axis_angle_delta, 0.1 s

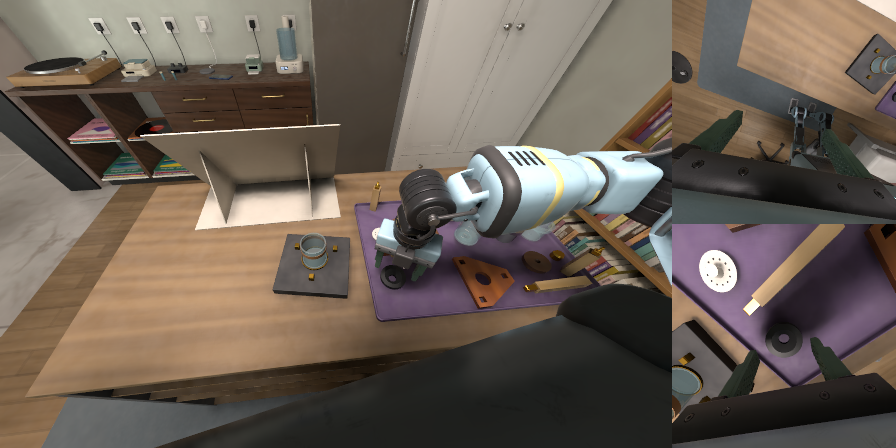R 402 -215 59, 0 0 -100, -62 -79 0, 72. L 329 300 383, 0 0 -100, 0 -100 0, 110. Base. Camera 197 -20 502, 62 -17 -76, -26 -97 0

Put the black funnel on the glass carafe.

right position: 0.0 0.0 -0.4
left position: 0.0 0.0 0.0
base: 0.0 0.0 0.0
